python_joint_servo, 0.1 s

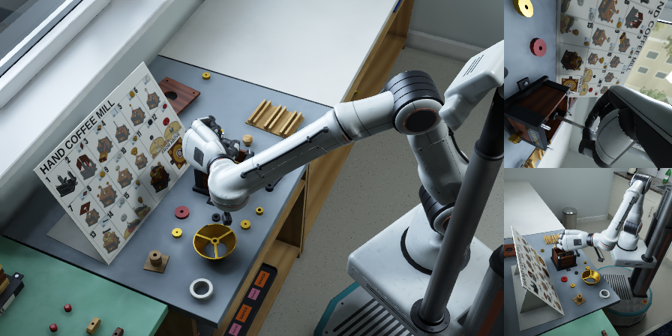R joints -58 17 107 -104 88 20, 547 284 162, 41 -83 -39, 90 45 0, 0, tips 25 53 155, 26 75 157, 9 64 89, -15 60 80, -31 59 73. Torso joints 346. Base. Camera -440 980 1389, 52 -42 -74, -63 -78 -1
arm.servo_j([-1.015, 0.298, 1.866, -1.823, 1.534, 0.340])
arm.gripper.move(0.000)
arm.move_thumb(0.025, 0.053, 0.155)
arm.move_index(0.026, 0.075, 0.157)
arm.move_middle(0.009, 0.064, 0.089)
arm.move_ring(-0.015, 0.060, 0.080)
arm.move_little(-0.031, 0.059, 0.073)
torso.move(0.346)
base.move(0.000, 0.000, 0.000)

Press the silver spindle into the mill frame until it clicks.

arm.servo_j([-1.015, 0.305, 1.870, -1.824, 1.532, 0.352])
arm.move_thumb(0.025, 0.059, 0.152)
arm.move_index(0.028, 0.068, 0.153)
arm.move_middle(0.009, 0.063, 0.089)
arm.move_ring(-0.015, 0.061, 0.079)
arm.move_little(-0.030, 0.059, 0.073)
